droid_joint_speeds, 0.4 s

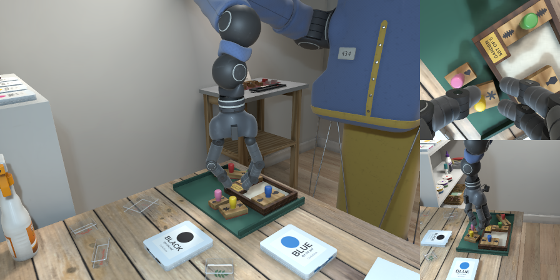R joints 115 16 -123 98 -61 21 32, 773 -8 81, -2 2 -100, -75 66 3, 21, tips 0 -23 176, 15 21 178, -15 21 178. Torso joints 557. Camera 1267 474 441, -61 -71 -34, -74 67 -5

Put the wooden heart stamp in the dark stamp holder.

[0.04, 0.01, -0.15, -0.13, 0.05, 0.05, -0.41, 0.86, 0.000, 0.000, 0.000, 0.000, 0.000, 0.000, 0.000, 0.000, 0.000, 0.001]
